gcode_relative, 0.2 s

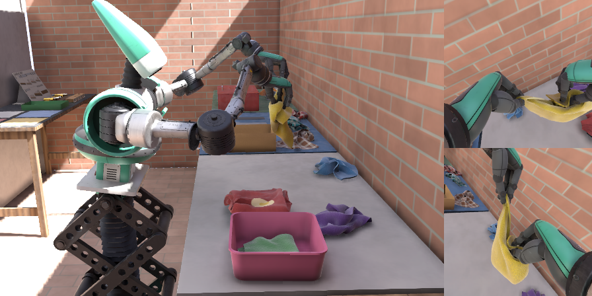R 551 90 333, 19 29 -94, 81 50 32, 1, tips 16 36 125, 22 52 126, 1 52 126, -12 44 120, -27 49 109. L 569 206 396, 21 -31 -93, -97 4 -23, 0, tips 16 -40 125, 22 -53 126, 3 -48 124, -12 -47 122, -28 -49 110. Base. Camera 349 -1437 600, 0 96 -27, 100 0 -2

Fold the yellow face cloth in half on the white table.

T1 G91 G1 X0.5 Y3.3 Z7.0 A0.0 B0.0 C0.0 S0.0
T1 M100 (thumb) -4.3 -40.3 18.2
T1 M100 (index) 2.8 34.4 12.1
T1 M100 (middle) -1.9 25.2 7.1
T1 M100 (ring) -1.9 25.0 3.9
T1 M100 (little) -3.0 17.2 2.0
